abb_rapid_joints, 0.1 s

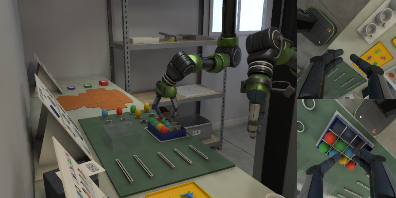R joints -22 -11 108 -37 -82 -112, 417 -154 885, 0 0 -100, -70 72 0, 26, tips 0 -22 145, 12 21 146, -12 21 147. L joints 6 -19 131 -21 -78 -148, 379 290 981, 0 -1 -100, 77 64 0, 16, tips 0 17 146, 12 -16 146, -12 -16 146. Torso joints 736. Base. Camera 905 803 1266, -38 -88 -27, -92 40 -2
T_ROB_R: MoveAbsJ [-22.1,-11.0,108.2,-36.7,-81.7,-111.6], vmax, fine, tool0;
T_ROB_R: g_MoveTo 26.0;
T_ROB_R: Set_thumb [0.0,-22.4,145.2];
T_ROB_R: Set_index [11.5,20.5,146.3];
T_ROB_R: Set_middle [-11.5,20.9,146.9];
T_ROB_L: MoveAbsJ [5.8,-19.1,131.1,-21.3,-78.0,-147.9], vmax, fine, tool0;
T_ROB_L: g_MoveTo 15.8;
T_ROB_L: Set_thumb [0.0,17.1,145.6];
T_ROB_L: Set_index [11.5,-15.7,146.4];
T_ROB_L: Set_middle [-11.5,-15.7,146.4];
Set_torso [736.4];
Set_base [0.0,0.0,0.0];

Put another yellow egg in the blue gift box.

T_ROB_R: MoveAbsJ [-11.7,-11.7,110.9,-34.3,-78.8,-119.3], vmax, fine, tool0;
T_ROB_R: g_MoveTo 32.2;
T_ROB_R: Set_thumb [0.0,-24.7,145.2];
T_ROB_R: Set_index [11.5,23.9,146.3];
T_ROB_R: Set_middle [-11.5,24.2,146.8];
T_ROB_L: g_MoveTo 15.4;
T_ROB_L: Set_thumb [0.0,17.1,145.7];
T_ROB_L: Set_index [11.5,-15.8,146.3];
T_ROB_L: Set_middle [-11.5,-15.8,146.3];
Set_base [0.0,0.1,0.0];
